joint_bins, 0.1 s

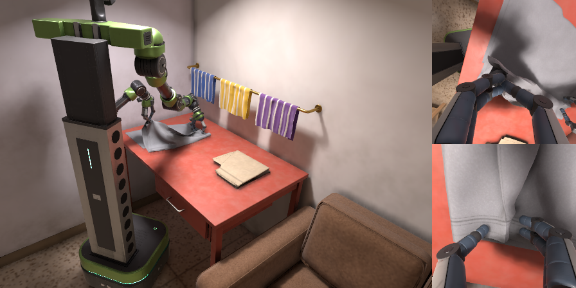R joints -4 37 43 -40 -96 -68, 644 -254 804, -2 -5 -100, 27 96 -5, 51, tips 0 -34 146, 12 34 146, -12 34 146. L joints -43 -4 129 -19 -89 -155, 381 -11 963, 0 0 -100, 97 -22 0, 0, tips 0 4 141, 12 -8 145, -12 -7 145. Torso joints 657. Base. Camera -1175 -958 1747, 84 26 -47, 32 -95 4

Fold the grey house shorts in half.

128 128 128 128 128 128 78 128 131 127 128 126 127 128 126 127 128 128 128 128 128 128 0 128 128 128 128 128 128 128 128 128 128 128 128 128
